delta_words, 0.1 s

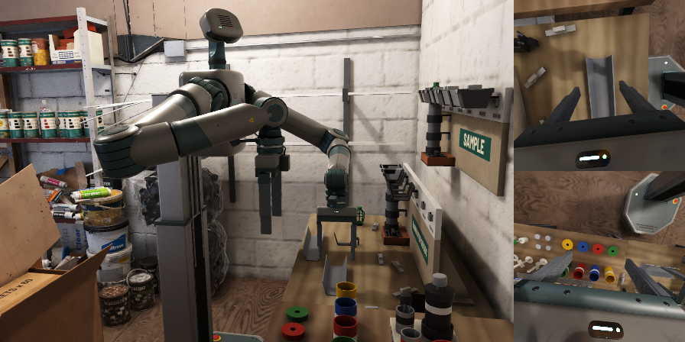R 27 299 955, 0 100 0, 22 0 98, 128. L 250 540 1295, -3 98 -18, -99 0 16, 95. Base. Camera 640, -1 18 98, 100 3 0

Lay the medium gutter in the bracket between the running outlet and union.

R right 0 tipaway 0 L left 8 down 19 near 9 tipnear 1 cw 3 B500500500
